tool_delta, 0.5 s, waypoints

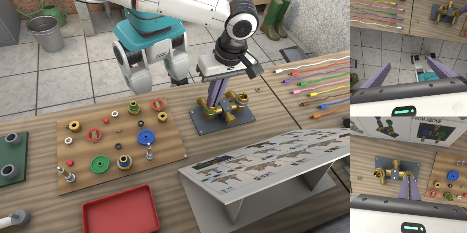R 140 480 384, 0 100 0, -95 0 -31, 5. L 321 250 745, 0 100 0, -82 0 -57, 128. Base. Camera 1429, 5 83 56, 100 -6 0

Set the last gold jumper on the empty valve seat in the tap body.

R500500500500500500553
